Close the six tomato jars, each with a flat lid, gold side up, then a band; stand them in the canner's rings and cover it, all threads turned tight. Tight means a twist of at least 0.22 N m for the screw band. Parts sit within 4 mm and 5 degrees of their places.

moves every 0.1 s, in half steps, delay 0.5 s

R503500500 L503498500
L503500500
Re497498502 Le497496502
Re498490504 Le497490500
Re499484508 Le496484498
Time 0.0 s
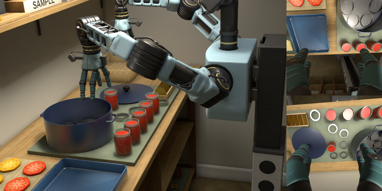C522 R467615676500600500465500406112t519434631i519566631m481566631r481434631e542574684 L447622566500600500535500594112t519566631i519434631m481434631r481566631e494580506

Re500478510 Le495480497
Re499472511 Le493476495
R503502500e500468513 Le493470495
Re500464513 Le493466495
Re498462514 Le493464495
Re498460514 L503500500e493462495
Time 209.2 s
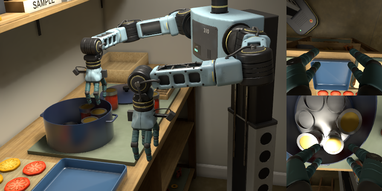C522 R438648627500600500523500597061t519462630i519538631m481539631r481462631e474598694 L484650510501600500473501404067t519542631i519458631m481458631r481542631e558585495

R495516652 L382520619e382520624
R497514638500500500500 L393520610e398520629
R500510615 L412516592
R502506580 L440510566
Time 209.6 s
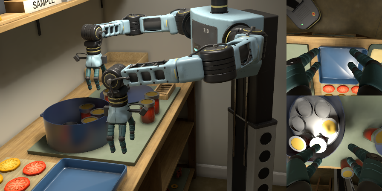C522 R437643648500600500523500597060t518462631i519538631m481539631r481462631e482596710 L465653530501600500473500404067t519542631i519458631m481458631r481542631e536586507

R504500543 L466504535
hold
hold
hold
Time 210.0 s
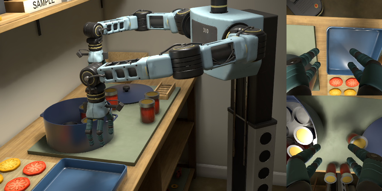C522 R436646671500600500523500597060t518462631i519538631m481539631r481462631e493594723 L446657548501600500473501404067t519542631i519458631m481458631r481542631e519589527

hold
hold
hold
R503498498 L504498499
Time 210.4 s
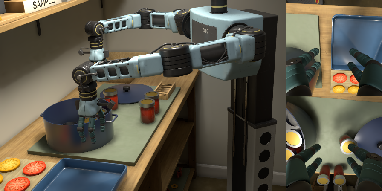C522 R436646677500600500523500597060t518462631i519538631m481539631r481462631e496593725 L442657553500600500473500404067t519542631i519458631m481458631r481542631e516590534

hold
hold
R503498498
hold
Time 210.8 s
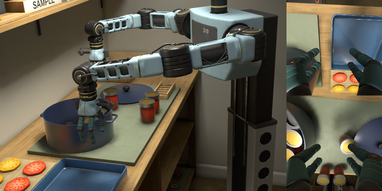C522 R436646677500600500523500597060t518462631i519538631m481539631r481462631e496593725 L442657553500600500473500404067t519542631i519458631m481458631r481542631e516590534

L504498499
hold
hold
B500501495
B500502487
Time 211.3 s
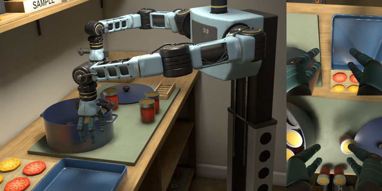C522 R436646676500600500523500597060t518462631i519538631m481539631r481462631e496593725 L442657553500600500473500404067t519542631i519458631m481458631r481542631e516590534

B500503477
B501504468
B501505459
B501506451
B501507443
B502509436
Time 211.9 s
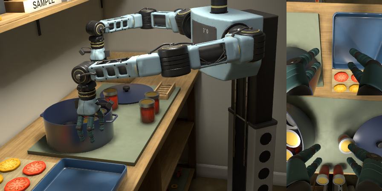C522 R438646680500600500526500597060t518462631i519538631m481539631r481462631e499593727 L440657557500600500470500405067t519542631i519458631m481458631r481542631e513590535

B502509430
B502510425
B502510421
B502511418
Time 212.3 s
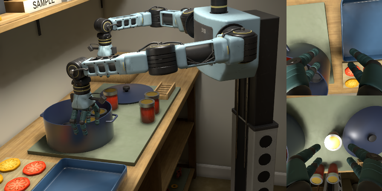C522 R448646696500600500539500592060t518462631i519538631m481539631r481462631e515593734 L432657573500600500457500410067t519542631i519458631m481458631r481542631e502590542

B502511416
B502511415
B503511415
B503511416
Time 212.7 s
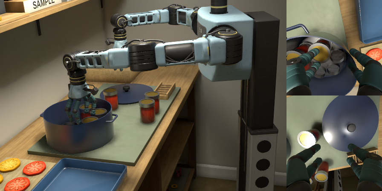C522 R467646717500600500558500582060t518462631i519538631m481539631r481462631e541593740 L426657601500600500439500421067t519542631i519458631m481458631r481542631e487590555

B502511419
B502510422
B502509427
B502508432
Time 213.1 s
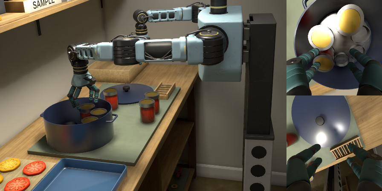C522 R494646736500600500576500565060t518462631i519538631m481539631r481462631e571593741 L425657633500600500421500438067t519542631i519458631m481458631r481542631e474590574

B501508439
B501507446
B501506454
B501505462
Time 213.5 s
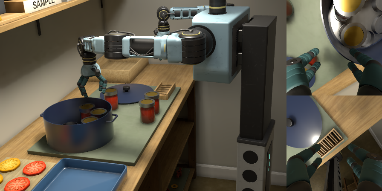C522 R522646747500600500589500546060t518462631i519538631m481539631r481462631e598593734 L432657663500600500409500458067t519542631i519458631m481458631r481542631e466590594

B501504472
B500503481
B500501491
hold
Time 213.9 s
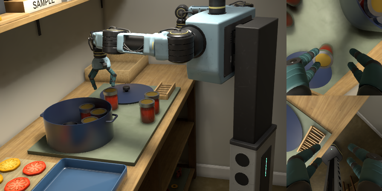C522 R544646751500600500595500531060t518462631i519538631m481539631r481462631e616593726 L441657682500600500404500473067t519542631i519458631m481458631r481542631e463590609

hold
hold
L502532499
L501562502
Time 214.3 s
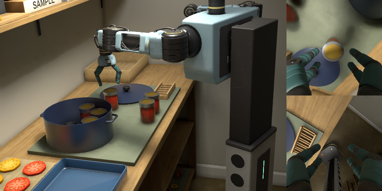C522 R552646752500600500597500525060t518462631i519538631m481539631r481462631e623593722 L445657689500600500402500479067t519542631i519458631m481458631r481542631e463590615

L504574502
L503564500
L502540499
hold
hold
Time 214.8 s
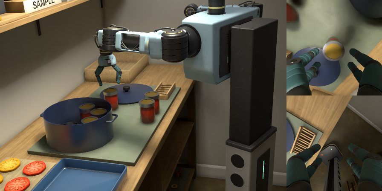C522 R552646752500600500597500526060t518462631i519538631m481539631r481462631e623593722 L445659689500600500402500479067t519542631i519458631m481458631r481542631e464592616

hold
hold
L502498496t500488500i500512500m500512500r500488500
hold
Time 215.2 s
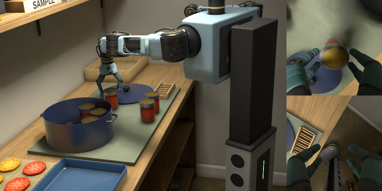C522 R552646752500600500597500526060t518462631i519538631m481539631r481462631e623593722 L445669690500600500402500479067t519542631i519458631m481458631r481542631e466597618

Lt500488500i500512500m500512500r500488500
Lt500496499i500508499m500507499r500494499
Lt500486497i500524495m500523495r500478495
Lt500476493i500539487m500538488r500463488
Lt500473492i500542485m500541485r500459485
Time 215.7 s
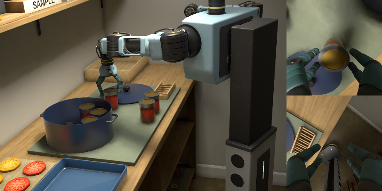C522 R552646752500600500597500526060t518462631i519538631m481539631r481462631e623593722 L445670690500600500402500479057t519536632i519463631m481463631r481536631e466597617

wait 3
L501478494
L501446494
L496406488500496500500
Re497502502 L489370476500490500500e473432473
L476356453500480500500e464422452
L458362424500470500500e454428426
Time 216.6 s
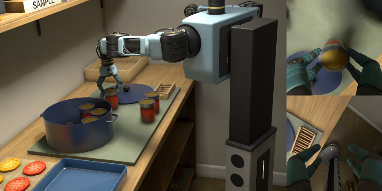C522 R552646752500600500597500526060t518462631i519538631m481539631r481462631e623593722 L445670690500600500402500479053t519534631i519464631m481465631r481534631e465597617

L439386398500458500500e451440409
L426414378500448500500e451458393
L417442367499442498500e459472390
L414464359499438498500e466482384
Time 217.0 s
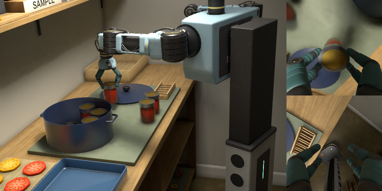C522 R552646752500600500597500526060t518462631i519538631m481539631r481462631e623593722 L444656688500600500403500476053t519534631i519464631m481465631r481534631e461588612

L413482355499436498500e473494389
L412490353499434498500e483496388
L410496352500434500500
L409496353500434500500
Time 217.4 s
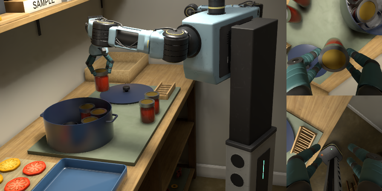C522 R551646752500600500597500526060t518462631i519538631m481539631r481462631e623593722 L433637670499600501413500450053t519534631i519464631m481465631r481534631e452579595

L412498353498436501500
L411498356497436500500
L420496367499442498500e505506442
L433496387500450500500e507502454
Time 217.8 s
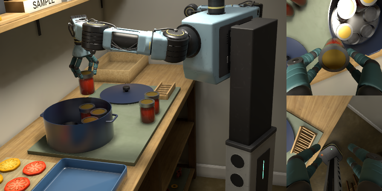C522 R551646752500600500597500526060t518462631i519538631m481539631r481462631e623593722 L418635647500600501437500423053t519534631i519464631m481465631r481534631e448578576

L454496419500464500500
L476496453
L492496481498492501500
hold
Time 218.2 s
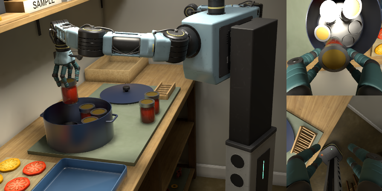C522 R551646752500600500597500526060t518462631i519538631m481539631r481462631e623593722 L405635627500600500464500407053t519534631i519464631m481465631r481534631e449580562

hold
hold
hold
hold
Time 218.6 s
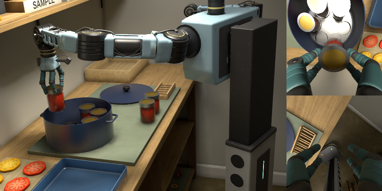C522 R551646751500600500597500526060t518462631i519538631m481539631r481462631e623593722 L397635614501600501483501401053t519534631i519464631m481465631r481534631e449580558

L503496500
L504496502
hold
hold
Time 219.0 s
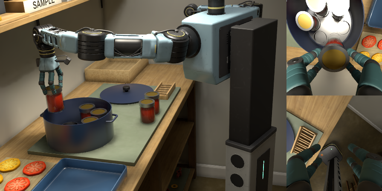C522 R551646752500600500597500526060t518462631i519538631m481539631r481462631e623593722 L397635614500600500483500401053t519534631i519464631m481465631r481534631e450580558

hold
hold
L503526498
L503558498501500502500
L503594498
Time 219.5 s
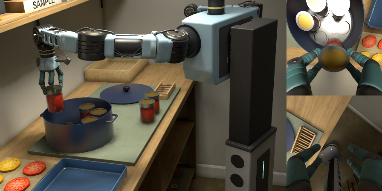C522 R551646752500600500597500526060t518462631i519538631m481539631r481462631e623593722 L397635615500600500483500401053t519534631i519464631m481465631r481534631e449580558

L503612498t499475493i501541484m501540485r501461485
L503616498i501541484m501540485r501461485
L503606498i501541484m501540485r501461485e494532515
L503580498i501541484m501540485r501461485e497522515
L503556498i501541484m501540485r501461485
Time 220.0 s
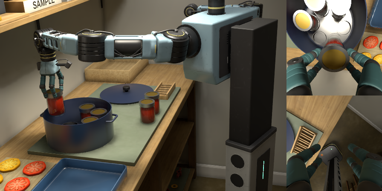C522 R551646752500600500597500526060t518462631i519538631m481539631r481462631e623593722 L397646615500600500483500401053t519534631i519464631m481465631r481534631e449583558

L503538498i501541484m501540485r501461485
L504530499i501541484m501540485r501461485
Li501541484m501540485r501461485
Li501541484m501540485r501461485
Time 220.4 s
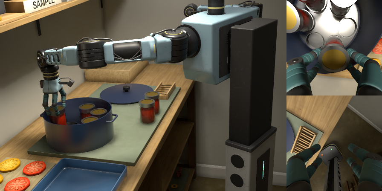C522 R551646752500600500597500526060t518462631i519538631m481539631r481462631e623593722 L397662614500600500483500401053t519534631i519464631m481465631r481534631e449589559

Li501541484m501540485r501461485
L503496498i501541484m501540485r501461485
Li501541484m501540485r501461485
Li501541484m501540485r501461485
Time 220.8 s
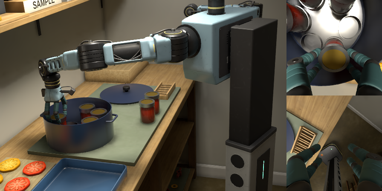C522 R551646752500600500597500526060t518462631i519538631m481539631r481462631e623593722 L397668614500600500483500401053t519534631i519464631m481465631r481534631e448591561

L502498499t500487497i501522495m501522495r501479495
Lt500500501i500499500m500499500r500499500
Lt500502500i500498500m500498500r500502500
Lt500503500i500497500m500497500r500503500
Lm500498500
hold
L504480499
L504446499m500501500
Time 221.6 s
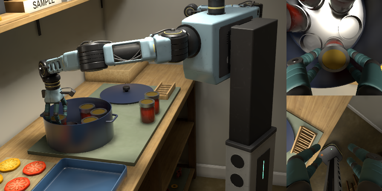C522 R551646752500600500597500526060t518462631i519538631m481539631r481462631e623593722 L397668614499600501483500401057t519536631i519462631m481463631r481536631e448591561

L516410508i500501500
L539382520t500501500r500501500
L574392538e505462481
L607428558500502500500e504466489
L634470572499504498500
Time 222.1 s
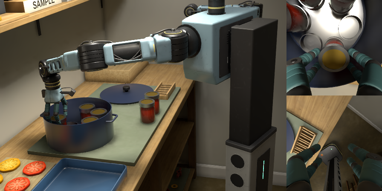C522 R551646752500600500597500526060t518462631i519538631m481539631r481462631e623593722 L397667614499600501483500401061t519538631i519461631m481461631r481538631e449590560

L646498581
L651512584499504498500
L653516583500504497500
L654518585500504497500e490498559
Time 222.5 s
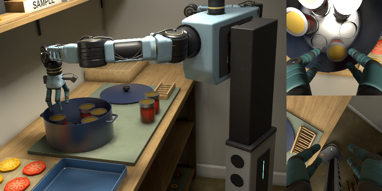C522 R551646751500600500597500526060t518462631i519538631m481539631r481462631e623593722 L404650618499600501483501401061t519538631i519461631m481462631r481538631e450584556

L656518583500504497500e492494573
L656518583500504497500e494494589
L654518582500504497500e499496598
L653518583500504497500
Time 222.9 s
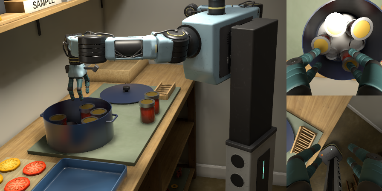C522 R551646752500600500597500526060t518462631i519538631m481539631r481462631e623593722 L426649631498600500481500402061t519539631i519462631m481462631r481538631e449583559

L653518583502504499500
L654518585502504499500
L656518583502504499500e532508628
L642516576502504496500e541508623
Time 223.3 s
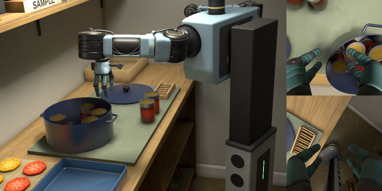C522 R552646752500600500597500526060t518462631i519538631m481539631r481462631e623593722 L451652645499600499479499402061t519539631i519462631m481462631r481538631e448582572

L622514564502504496500
L589510544
L551506523
hold
